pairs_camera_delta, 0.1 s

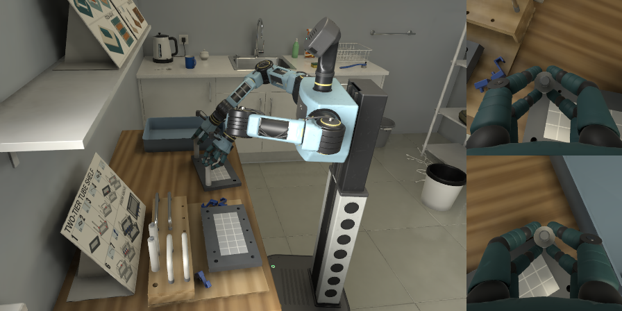R -177 -79 1628, -64 60 49, 20 -48 85, 6, tips 19 -11 130, 19 11 130, -19 10 130, -19 -10 130. L -103 38 1422, -59 80 11, -47 -45 76, 4, tips 20 10 130, 19 -10 130, -19 -10 130, -19 11 130. Base. Camera 859, 2 -87 -49

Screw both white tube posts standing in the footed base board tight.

R: position x=-1 y=+2 z=-2 rotation rx=-0.6 ry=+27.8 rz=+16.8 grip=-6 thumb thumb_x=+0 thumb_y=+12 thumb_z=-6 index index_x=+0 index_y=-20 index_z=-10 middle middle_x=+0 middle_y=-20 middle_z=-10 ring ring_x=+0 ring_y=+19 ring_z=-10 | L: position x=+1 y=+3 z=-2 rotation rx=-1.2 ry=+27.8 rz=+15.7 grip=-4 thumb thumb_x=-1 thumb_y=-12 thumb_z=-6 index index_x=+0 index_y=+20 index_z=-10 middle middle_x=+0 middle_y=+19 middle_z=-9 ring ring_x=+0 ring_y=-21 ring_z=-10 | base forward=+0 left=+0 turn_left=+0.0
